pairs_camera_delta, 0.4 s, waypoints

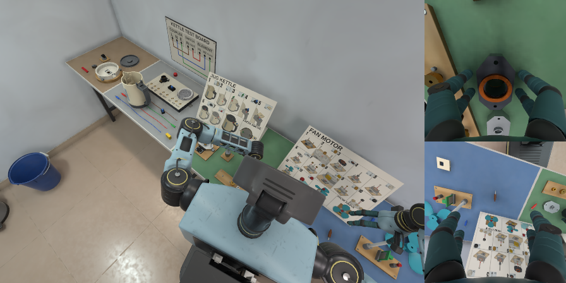R 556 300 719, -5 48 87, -89 -41 18, 112, tips 19 -66 131, 19 66 131, -19 66 131, -19 -66 131. L 189 163 1092, -2 56 83, 76 -53 38, 74, tips 19 45 131, 19 -45 131, -19 -45 131, -19 45 132. Base. Camera 1020, 2 -56 -83

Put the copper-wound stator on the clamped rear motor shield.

R: thumb thumb_x=+0 thumb_y=+0 thumb_z=+0 index index_x=+0 index_y=+0 index_z=+0 middle middle_x=+0 middle_y=+0 middle_z=+0 ring ring_x=+0 ring_y=+0 ring_z=+0 | L: position x=+1 y=+1 z=-1 grip=-21 thumb thumb_x=+0 thumb_y=-12 thumb_z=+0 index index_x=+0 index_y=+11 index_z=+0 middle middle_x=+0 middle_y=+11 middle_z=+0 ring ring_x=+0 ring_y=-11 ring_z=+0
